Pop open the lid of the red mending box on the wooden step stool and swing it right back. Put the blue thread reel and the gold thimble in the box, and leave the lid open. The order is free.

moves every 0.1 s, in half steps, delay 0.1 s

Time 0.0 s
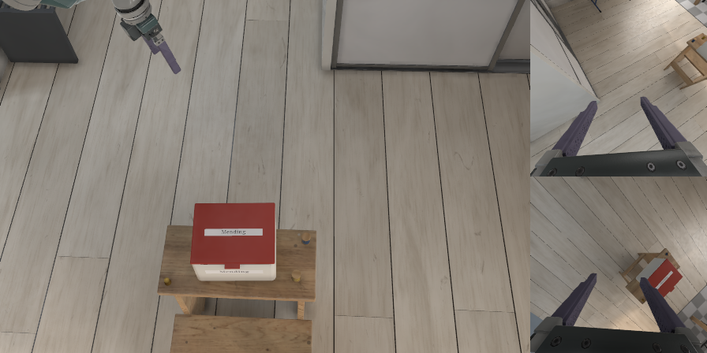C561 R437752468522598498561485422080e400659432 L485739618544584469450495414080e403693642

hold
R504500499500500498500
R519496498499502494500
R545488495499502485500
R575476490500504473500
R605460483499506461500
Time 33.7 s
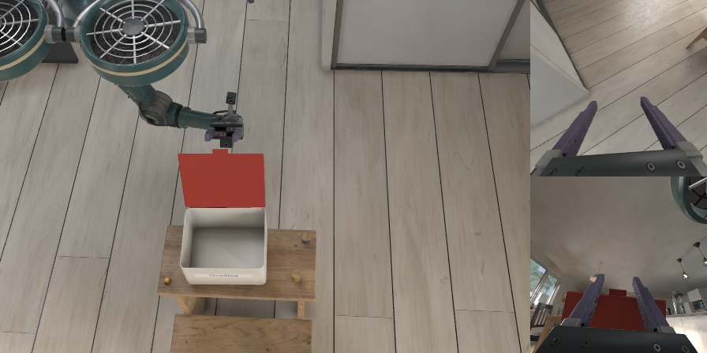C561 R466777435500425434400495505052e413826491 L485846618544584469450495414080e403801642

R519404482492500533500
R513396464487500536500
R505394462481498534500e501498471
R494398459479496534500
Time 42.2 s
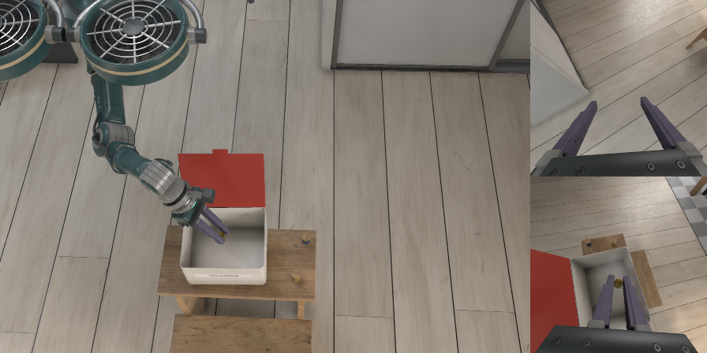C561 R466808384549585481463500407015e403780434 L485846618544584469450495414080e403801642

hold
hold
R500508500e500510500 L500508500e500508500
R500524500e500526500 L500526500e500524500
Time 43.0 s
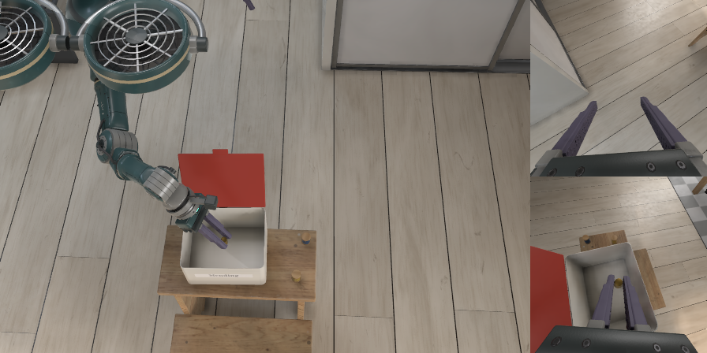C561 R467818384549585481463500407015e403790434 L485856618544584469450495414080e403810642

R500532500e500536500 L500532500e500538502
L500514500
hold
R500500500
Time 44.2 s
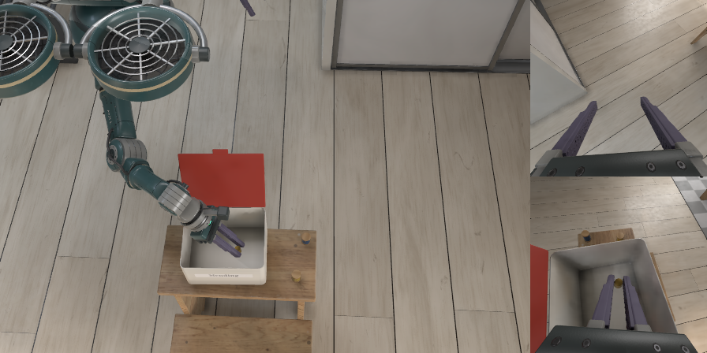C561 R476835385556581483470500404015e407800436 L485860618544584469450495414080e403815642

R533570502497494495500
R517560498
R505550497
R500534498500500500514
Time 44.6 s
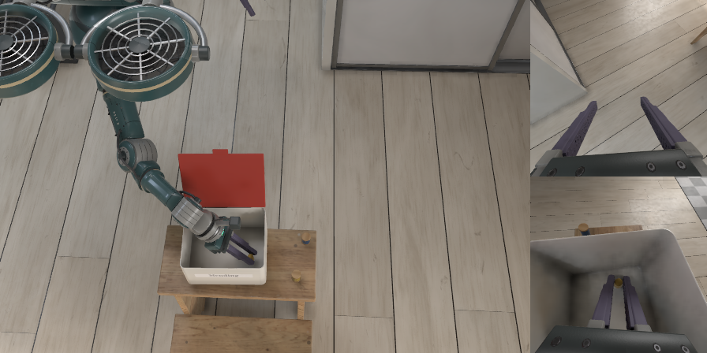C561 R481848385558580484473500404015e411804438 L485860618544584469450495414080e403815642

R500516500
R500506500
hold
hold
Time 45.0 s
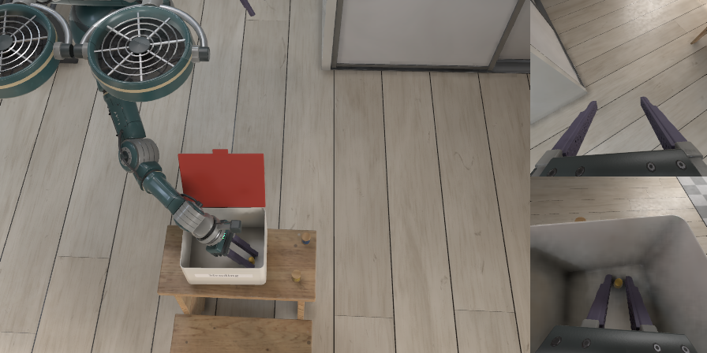C561 R481850385558580483473500404029e412805439 L485860618544584469450495414080e403815642

hold
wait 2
R496480501
R493456504
R500428510500498498500e492486490
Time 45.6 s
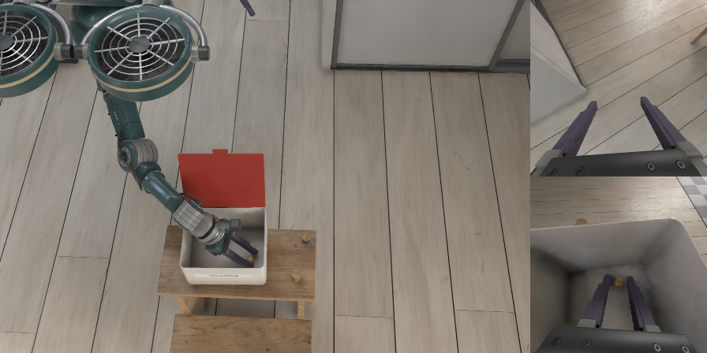C561 R480846385558580483473499404029e410804438 L485860618544584469450495414080e403815642

R510410517502494499500
R517396523503492497500
R520394528503488497500
R519392533499486496500
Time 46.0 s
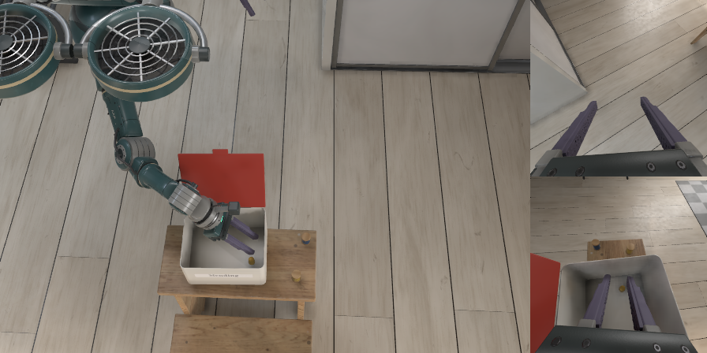C561 R483826390560579488478501402029e412797436 L485860618544584469450495414080e403815642

R516392537497484495500
R517396541494480492500
R520396544490476489500
R526400546485474486500e526472504
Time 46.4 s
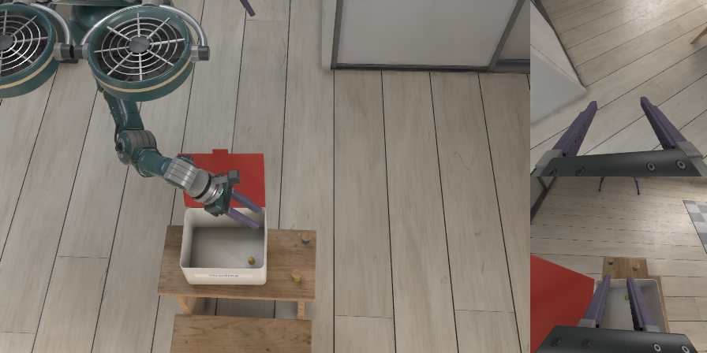C561 R486804398565576492492497400029e415789436 L485860618544584469450495414080e403815642

R534402547482474483500e531478510
R543412552480472481500
R549420551480474481500
R555426551481474479500
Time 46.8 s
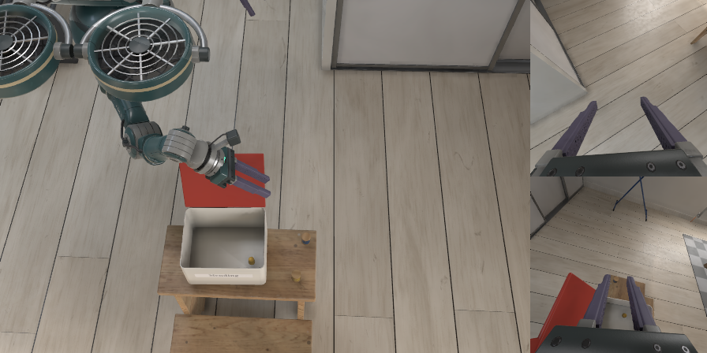C561 R495786408575566496509483402029e421785438 L485860618544584469450495414080e403815642

R560430550480476474500
R568436552480478472500
R575438556482482471500
R583442558487484468500
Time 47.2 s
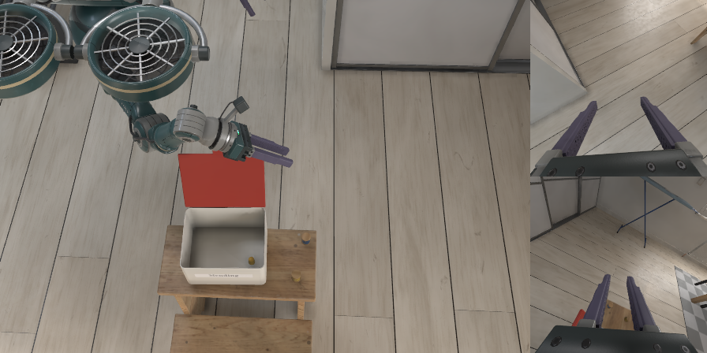C561 R508772419586551500520466408029e427782442 L485860618544584469450495414080e403815642

R589450557490486465503
R596462555495492464500
R599474549501498463505
R601494541509504463500
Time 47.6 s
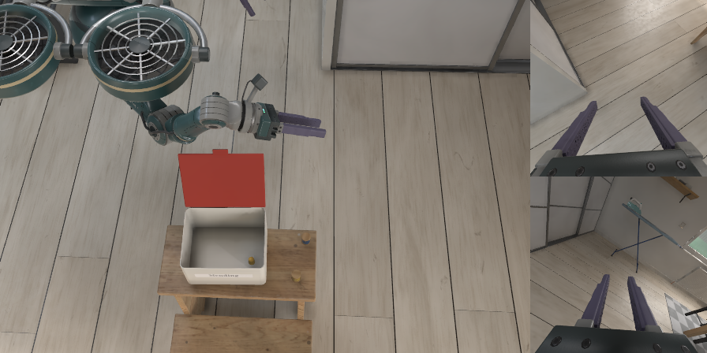C561 R528763430596529504516458411034e435784448 L485860618544584469450495414080e403815642

R599514533515508465500e542540547
R588536520518514469500
R576552509521518472500
R562564501525522473500
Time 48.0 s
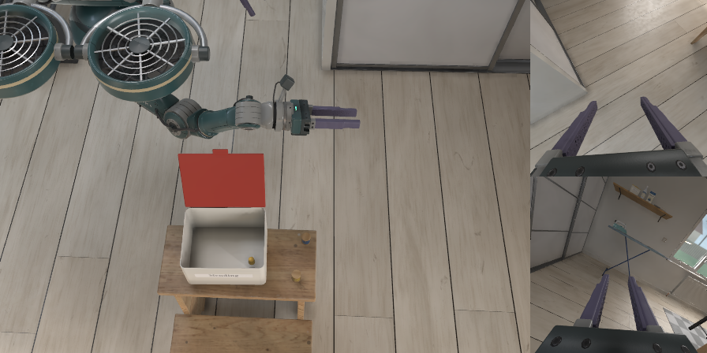C561 R546769435600506498500467406034e443792457 L485860618544584469450495414080e403815642

R548574496525522475503
R535580490524524477500
R522582487522526479505
R506582483519528480500
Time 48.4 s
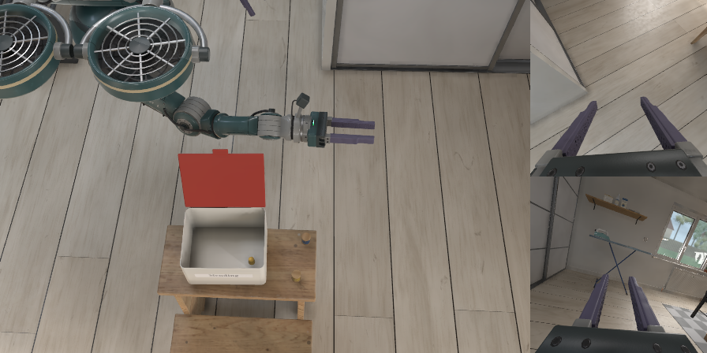C561 R554784434598491481480485403039e445802465 L485860618544584469450495414080e403815642

R495580480517530480500
R483574477517532482500
R473570475516534485500
R465566469513536489500
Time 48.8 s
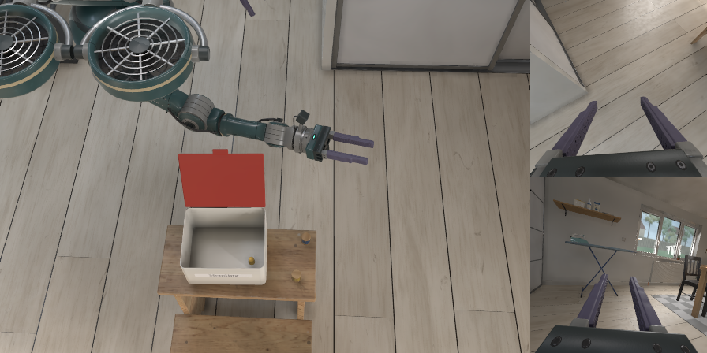C561 R551800429589483459458500409039e446810474 L485860618544584469450495414080e403815642

R459560465512536493500e498518524
R454552462512538495500e497514520
R451548457513538499500e501508521
R449546456514538503500
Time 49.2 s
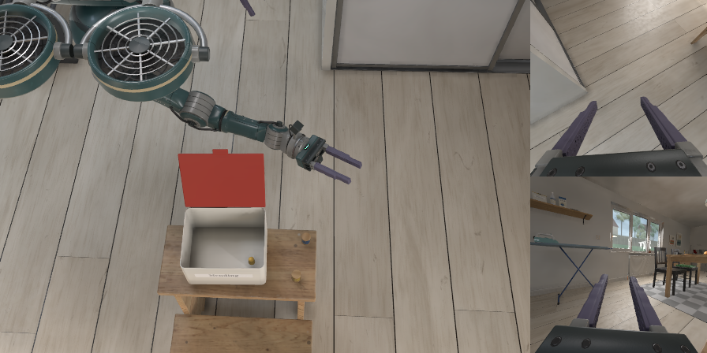C561 R542811422575484436436509424039e445813479 L485860618544584469450495414080e403815642

R449542456513538507500
R448540458516536512500
R448536458517532515500
R450536459518530517500
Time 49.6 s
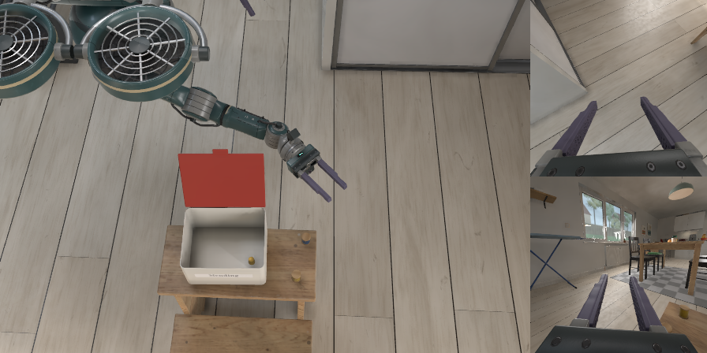C561 R531820413557497418418511443039e446813483 L485860618544584469450495414080e403815642

R452536461520526519500
R453536464524522520500
R455536466527518523500
R458536469529512524500
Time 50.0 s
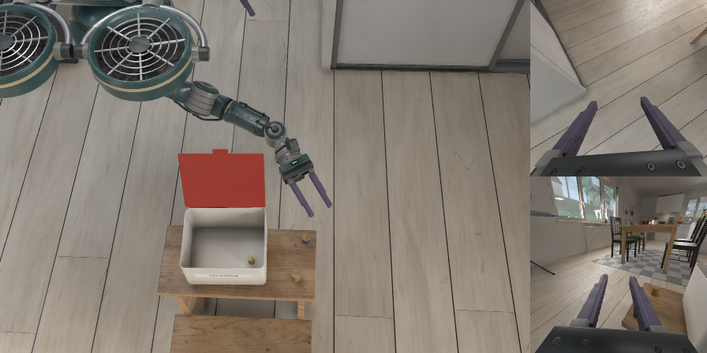C561 R521828405542518411409507459039e448810486 L485860618544584469450495414080e403815642

R462532472528508521500
R470526480522502518500
R480518489516498512500
hold
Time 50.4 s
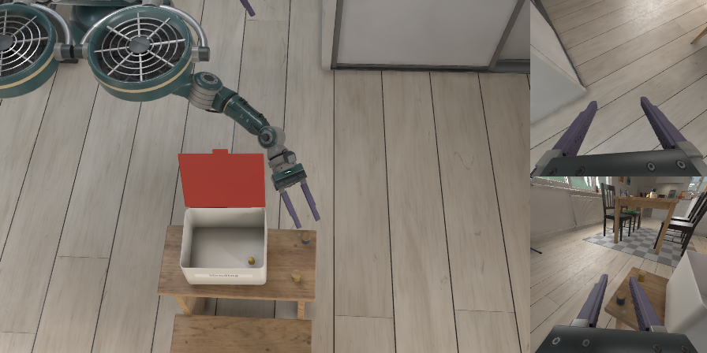C561 R515833401537537415408502461039e451804488 L485860617544584469450495414080e403815642

R496502499501500502500
hold
hold
R501514494505498503500
R504530491513494507500
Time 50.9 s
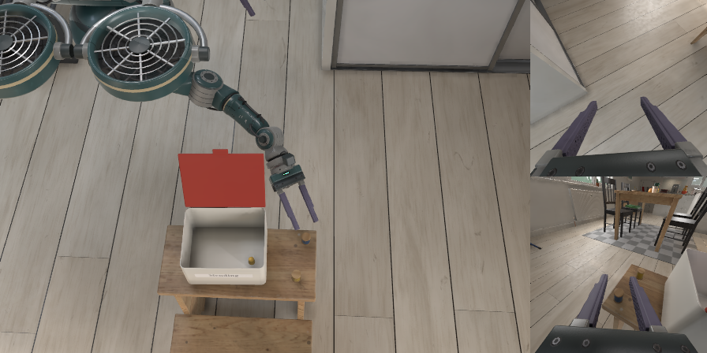C561 R515834401536538415408501461039e451803487 L485860618544584469450495414080e403815642

R503544486518490511500
R503548486521488514500
R502544490520488511500
R501534494515490508500
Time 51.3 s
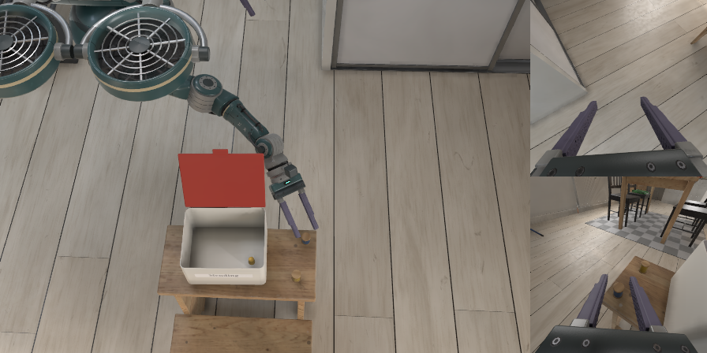C561 R515843398538552424411500455039e451800479 L485860618544584469450495414080e403815642

R500526498511492505500
R498522500509494504500
hold
R500504500
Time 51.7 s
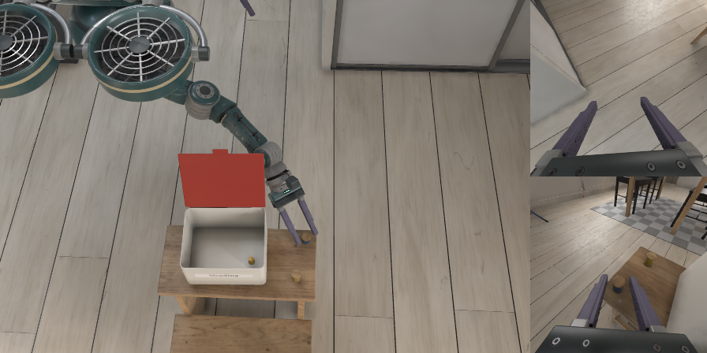C561 R515848398540559430413500450039e450800475 L485860618544584469450495414080e403815642

hold
R500500500500500500496
hold
hold
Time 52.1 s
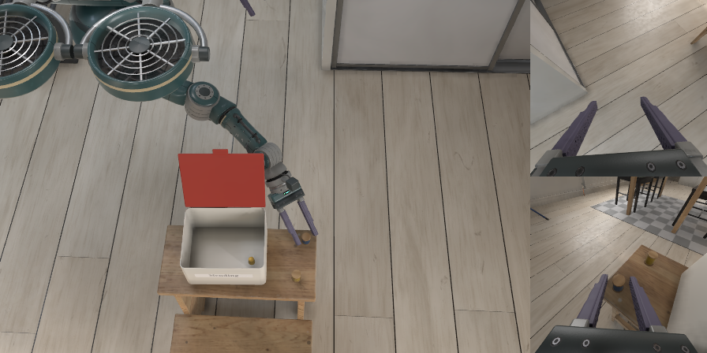C561 R515848398540559430413500450039e450800475 L485860618544584469450495414080e403815642

hold
R500500500500500500496
hold
R500500500500500500496
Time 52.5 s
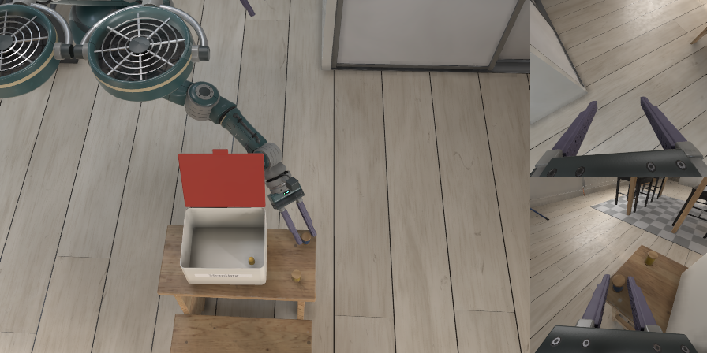C561 R515848398540559430413500450031e450800475 L485860618544584469450495414080e403815642

hold
R500500500500500500496
hold
R500500500500500500496
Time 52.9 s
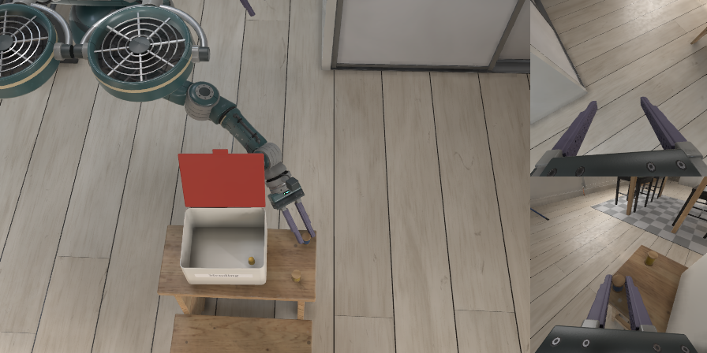C561 R515848398540559430413500450024e450800475 L485860618544584469450495414080e403815642

hold
R500500500500500500496
R500500500500500500505
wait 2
R500478502e512478511
R501458504498500500500
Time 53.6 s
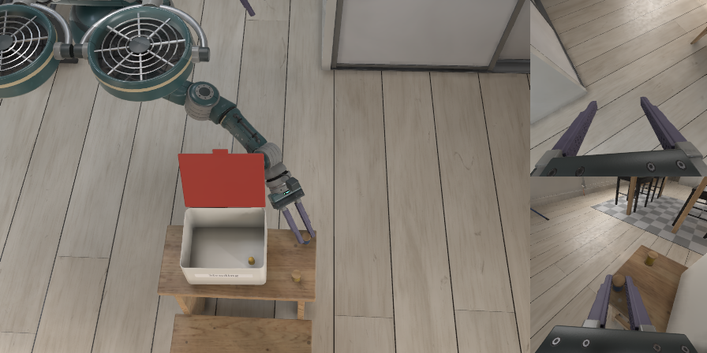C561 R515847398540559430413500450023e451799476 L485860618544584469450495414080e403815642

R515452514487504493500
R530460522475506484500
R541470533470504478500
R544480540469500474500
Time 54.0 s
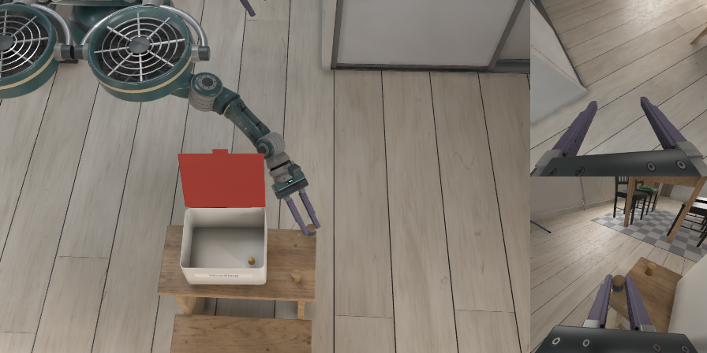C561 R520838402543545422412502453023e451801482 L485860618544584469450495414080e403815642

R543482542470494472500
R540482539472488472500
R538476538474482473500
R538472536475478475500
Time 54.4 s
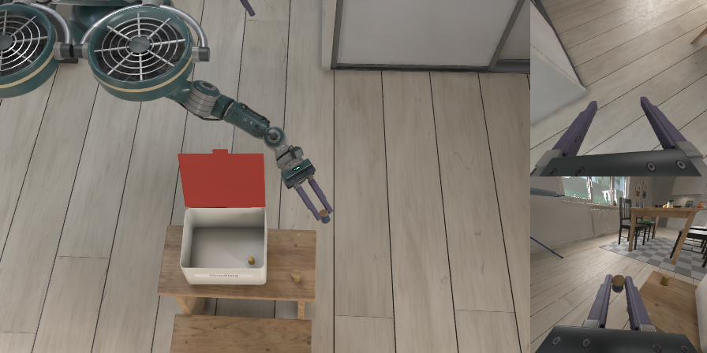C561 R529834410555519419416507445023e447811484 L485860618544584469450495414080e403815642

R536466536477476478500
R536464536476474480500
R536458536478470482500
R536456536479468486500
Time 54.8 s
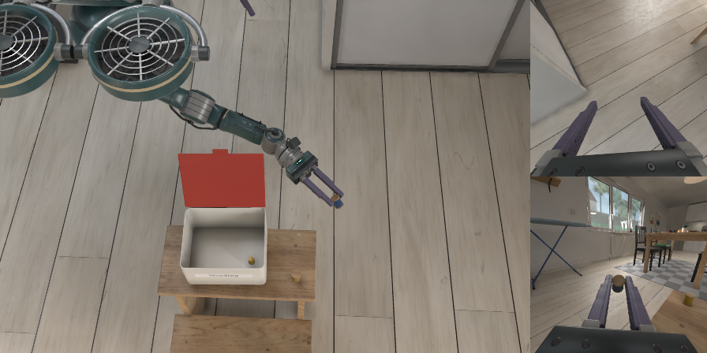C561 R536827418570498429429507430023e444816481 L485860618544584469450495414080e403815642

R536450536480466491500
R536450538479466495500
R537448540479464501500
R539448541482464506500
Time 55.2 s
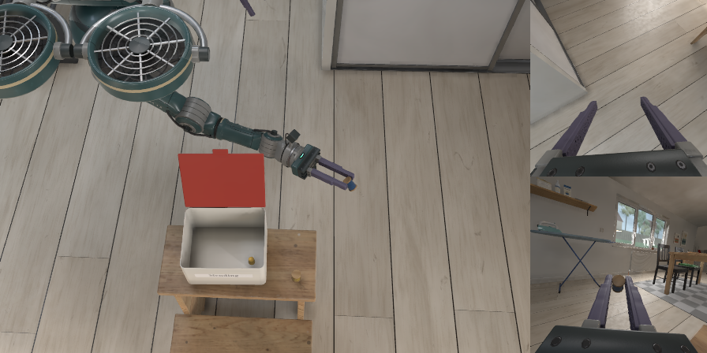C561 R544816425585486449449498414023e441817475 L485860618544584469450495414080e403815642

R537448542483466510500
R535448542484466515500
R531448541485468521500
R524446535486470523500
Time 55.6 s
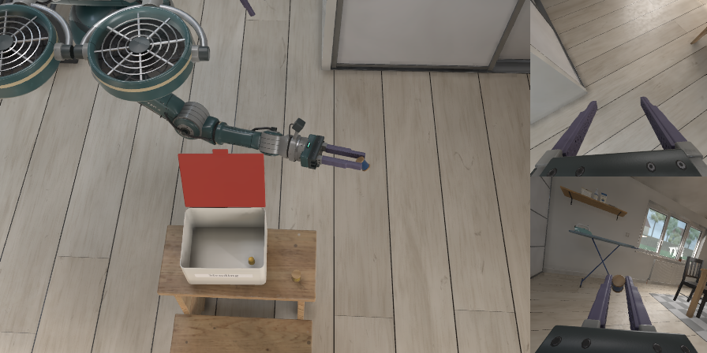C561 R552806434596491472471483406023e442813469 L485860618544584469450495414080e403815642

R515444531486472525500e509462473
R504440526485474527500
R489436518485476529500
R476434513485476529500
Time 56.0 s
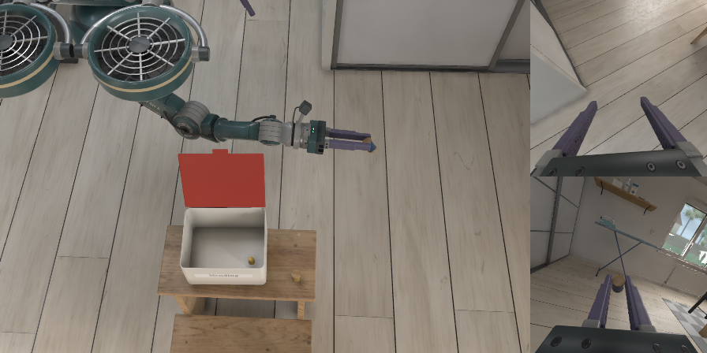C561 R553794439599508490493470405023e443804464 L485860618544584469450495414080e403815642

R458434502486478532500
R440434493486480532500
R423440479488484532500
R411450468490490533500
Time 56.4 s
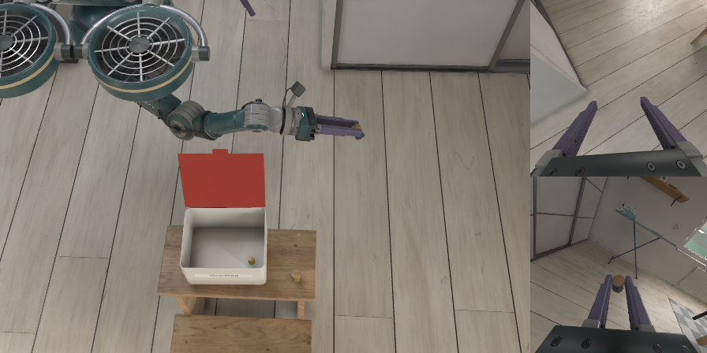C561 R541780438596529502514461409023e441793455 L485860618544584469450495414080e403815642

R402464455494496532500
R400478444497502530500
R402492437500508527500
R404500431502512525500
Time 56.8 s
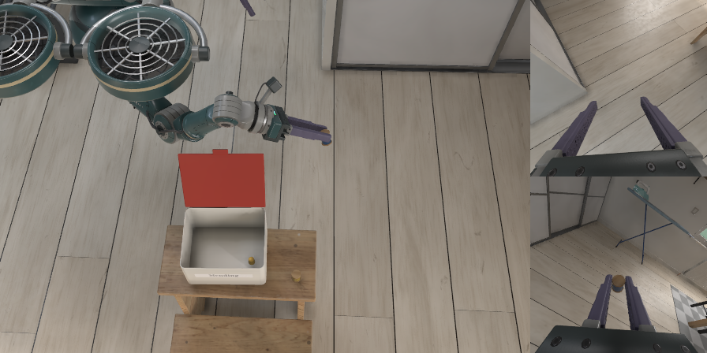C561 R521774427588548500521462410023e434785447 L485860618544584469450495414080e403815642

R404514429506514524500
R407526427508518525500e467492475
R409538428509520523500
R414548429509522523500
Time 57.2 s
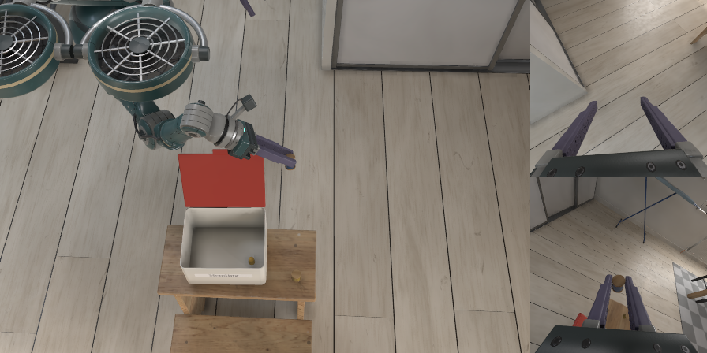C561 R501779412578562493515470406023e427783441 L485860618544584469450495414080e403815642

R424558434514524520500
R435568439518528517500
R442578444519532513500
R445586447520532511500
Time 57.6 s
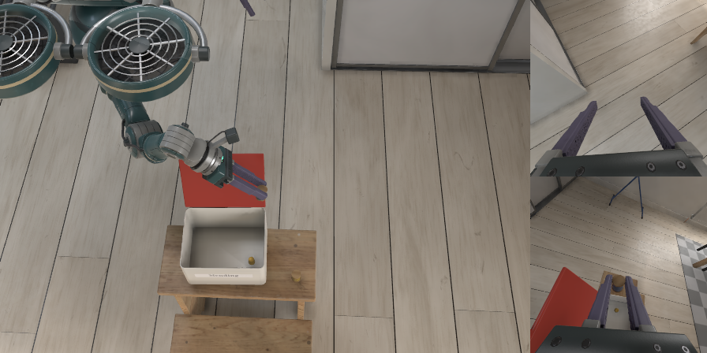C561 R487792399568572487499482402023e418787437 L485860618544584469450495414080e403815642

R450588453520532511500e463536491
R457588458518530509500e473534493
R467572467515524508500e478528499
R477552478509516504500e486520499
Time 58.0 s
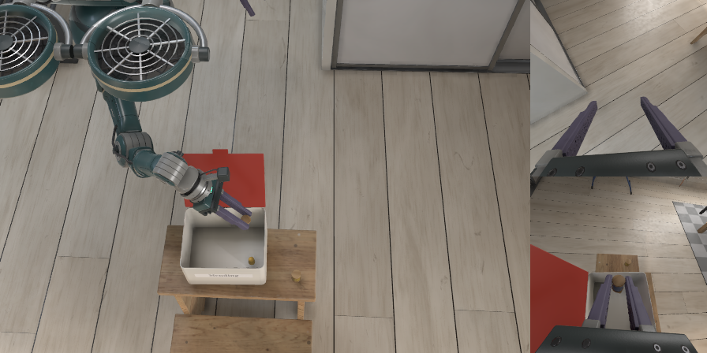C561 R478810391561578484480495402023e411794435 L485860618544584469450495414080e403815642

R486526488
hold
hold
hold
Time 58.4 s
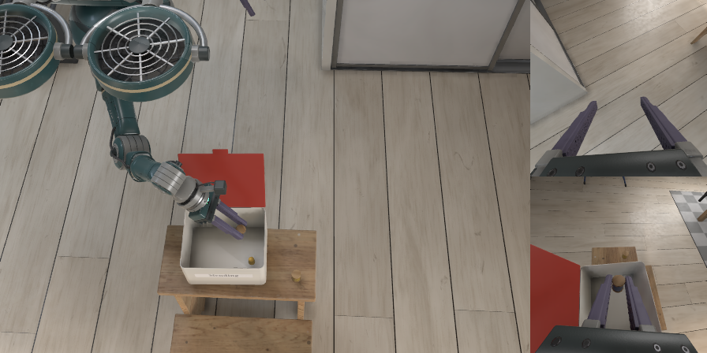C561 R476813389560578483477496403023e410796435 L485860618544584469450495414080e403815642

hold
R500518502502498500500
R499540504502496500500
R497566505504492501500
R494584507504490499500
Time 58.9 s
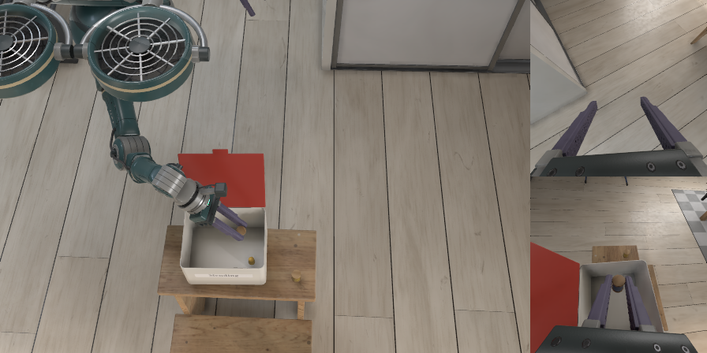C561 R476818390560579485479497402023e408799436 L485860617544584469450495414080e403815642

R492594506504490499500
R492592506502490500500e494546517
R493582504
R493570502500498500500
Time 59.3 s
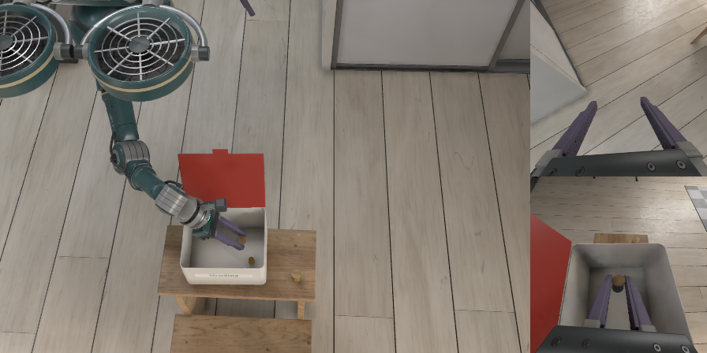C561 R475837391561579492486500401023e407809439 L485860618544584469450495414080e403815642

R496552501
R498536500500500500513
R500516500
hold
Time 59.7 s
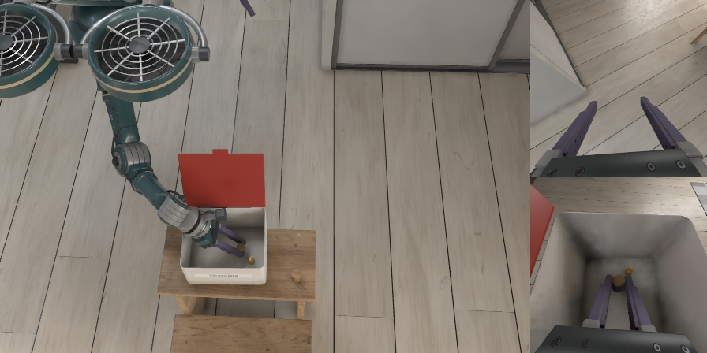C561 R474847391561579492487500401023e405812440 L485860618544584469450495414080e403815642

R500502500
hold
hold
hold
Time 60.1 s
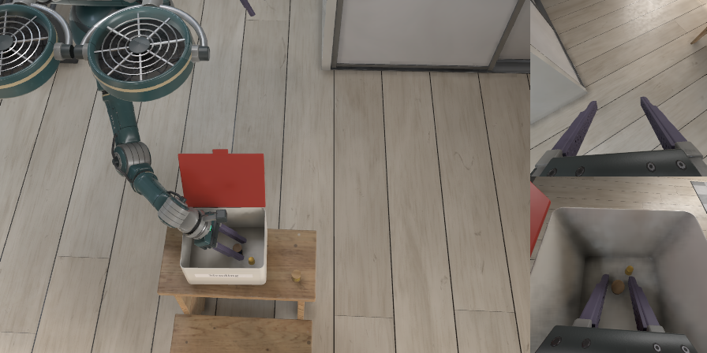C561 R474847392561579492487500401036e406812440 L485860618544584469450495414080e403815642

hold
R498480500
R494456501
R488428497500504502500
R487408493500510502500
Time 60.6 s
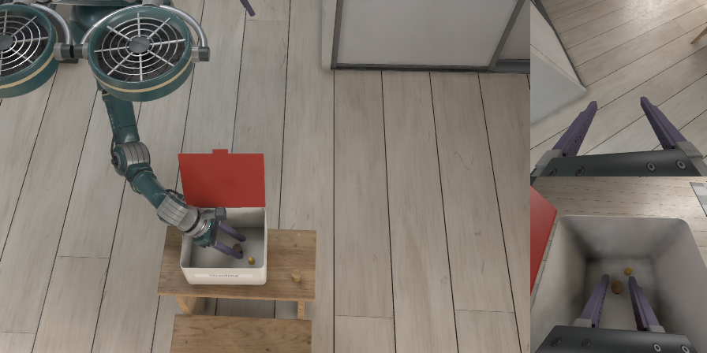C561 R473841392561579491486500401036e405809439 L485860618544584469450495414080e403815642

R487394486501514502500e507452481
R485392484501518502508
R477390484501522502500
R468394488500522500519
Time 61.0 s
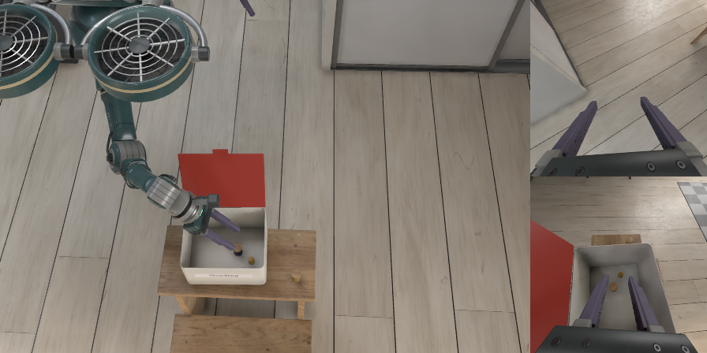C561 R470820389558580485475500403036e405798435 L485860618544584469450495414080e403815642

R461398490499522498500
R459406492499522498518
R467428494500518498500
R476448496500512498500
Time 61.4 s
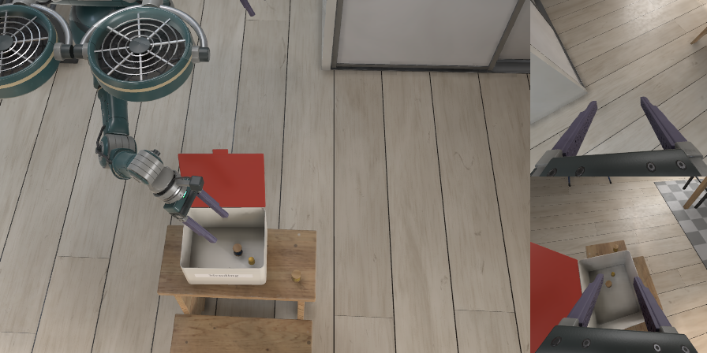C561 R462799387555579475460499408060e401788432 L485860618544584469450495414080e403815642

R488474499
hold
R500500500500500498500
hold
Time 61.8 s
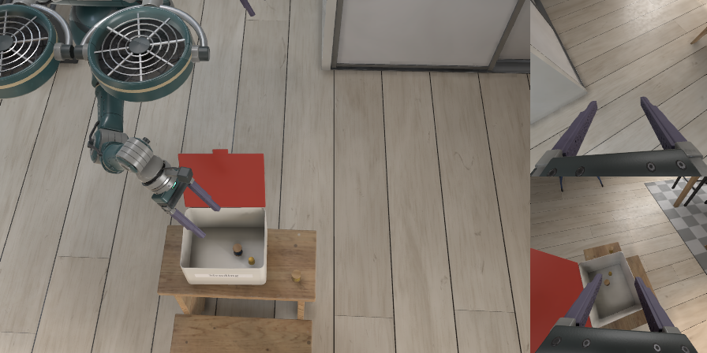C561 R459794387555579473457500410060e400786432 L485860618544584469450495414080e403815642

hold
hold
hold
hold
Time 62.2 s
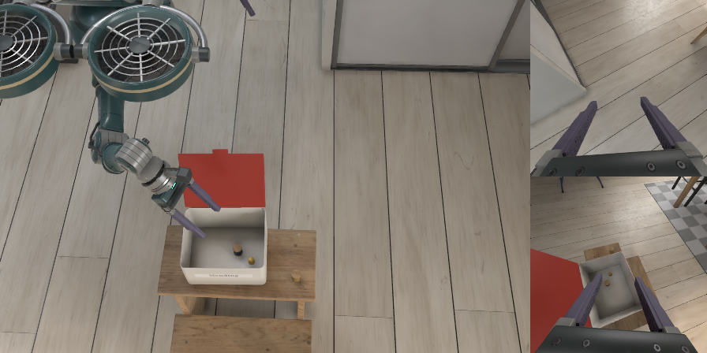C561 R460794387555579473456500410060e400786432 L485860618544584469450495414080e403815642

hold
hold
hold
hold
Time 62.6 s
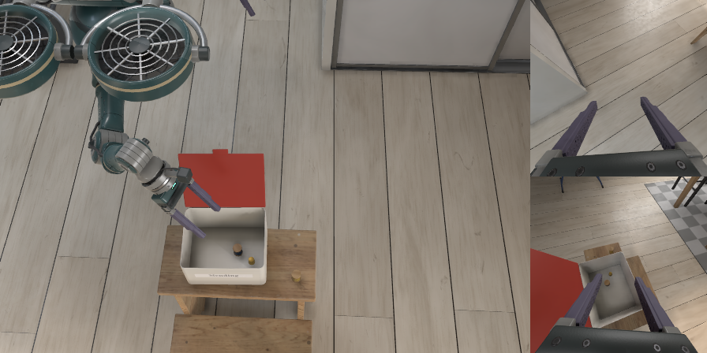C561 R460794387555579473456500410060e400786432 L485860618544584469450495414080e403815642

hold
hold
hold
hold
